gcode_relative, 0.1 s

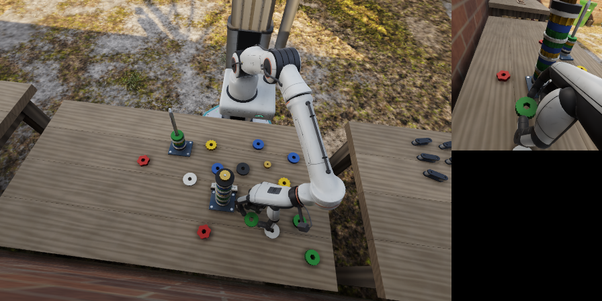R 751 80 64, 38 -19 -91, -45 -89 -1, 27, tips 23 33 157, 23 100 159, 9 63 90, -14 58 80, -31 59 73. Base. Camera 922 -24 853, -49 -2 -87, -11 99 4

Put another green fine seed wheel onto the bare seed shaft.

G91 G1 X-18.5 Y-0.5 Z13.9 A0.0 B0.3 C-0.6 S12.4
